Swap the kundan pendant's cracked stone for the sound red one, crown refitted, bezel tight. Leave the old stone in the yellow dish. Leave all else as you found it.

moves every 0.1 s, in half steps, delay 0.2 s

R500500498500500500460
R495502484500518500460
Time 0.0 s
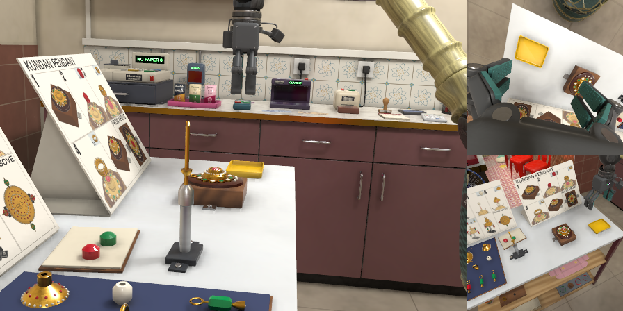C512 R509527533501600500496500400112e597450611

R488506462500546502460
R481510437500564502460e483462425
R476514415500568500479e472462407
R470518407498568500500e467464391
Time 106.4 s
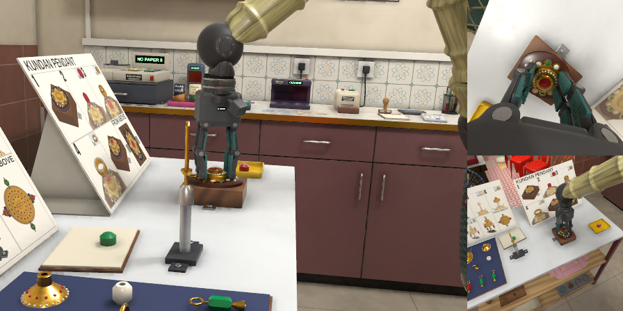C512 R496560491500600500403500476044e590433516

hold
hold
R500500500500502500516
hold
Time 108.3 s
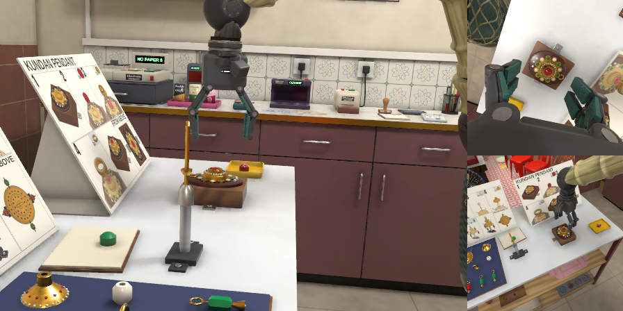C512 R499541491500600499401500488090e600428519

R530480499
hold
hold
R500500500
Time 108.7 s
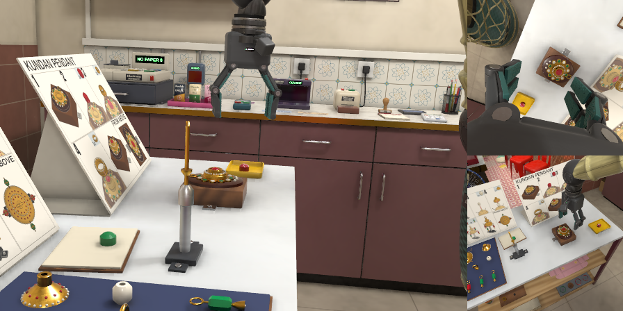C512 R508533491499600500401499488090e612422520

hold
hold
R500498498
hold
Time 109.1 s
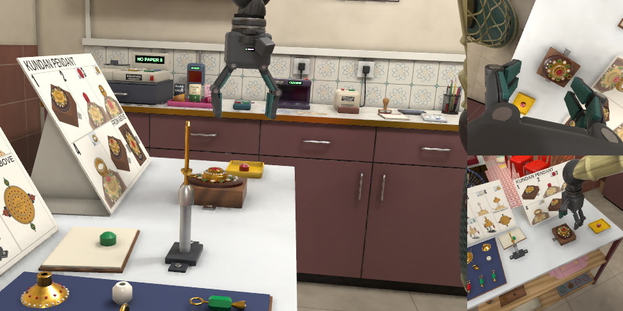C512 R509533491500600500401500488090e612422520

hold
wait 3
R502500500
hold
hold
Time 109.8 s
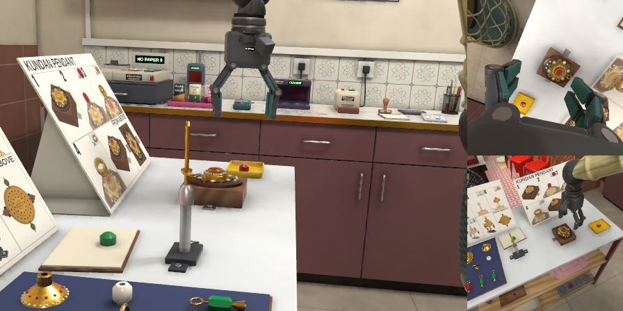C512 R508533491500600500401500488090e612422520

hold
hold
hold
hold
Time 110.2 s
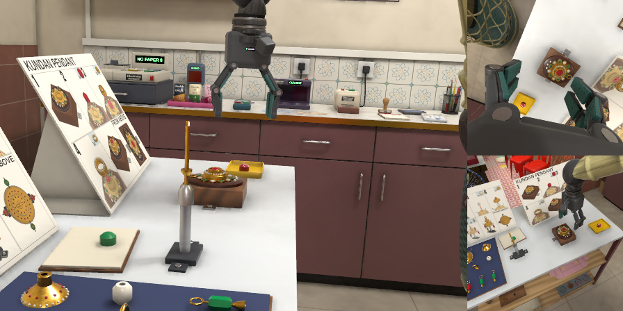C512 R509533491500600500401500488090e612422520

hold
hold
hold
hold
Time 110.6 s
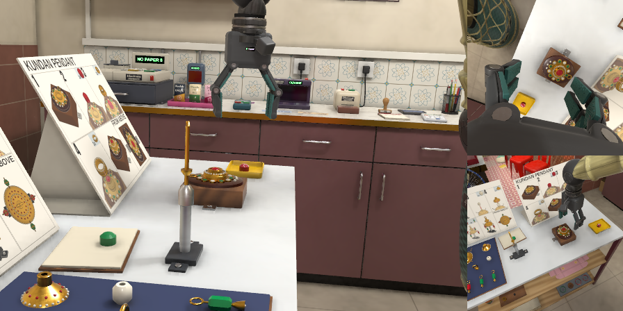C512 R509533491500600500401500488090e612422520

done
